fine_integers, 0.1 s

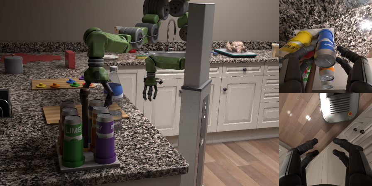R 245 -199 809, 0 0 -100, 12 99 0, 40, tips 18 -28 147, 18 28 146, -18 28 146, -18 -28 146. L 69 842 1064, -11 17 -98, -82 -57 0, 59, tips 18 37 146, 18 -38 147, -18 -37 146, -18 38 146. Base. Camera -575 1971 1471, 37 -89 -26, -92 -39 3
24548,-19950,80896,1925,31316,-59,3971,1842,-2762,14663,1842,2810,14624,-1842,2810,14624,-1842,-2814,14625,6946,84175,106438,-26856,14042,2767,5906,1828,3709,14611,1842,-3797,14688,-1842,-3744,14607,-1842,3762,14624,0,0,0

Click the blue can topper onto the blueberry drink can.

24557,-19942,80897,1924,31316,-51,4016,1842,-2780,14667,1842,2841,14631,-1842,2841,14631,-1842,-2842,14631,7548,84034,109818,-26755,14213,2757,3744,1828,2569,14669,1842,-2612,14637,-1842,-2564,14665,-1842,2581,14682,6,1,-1
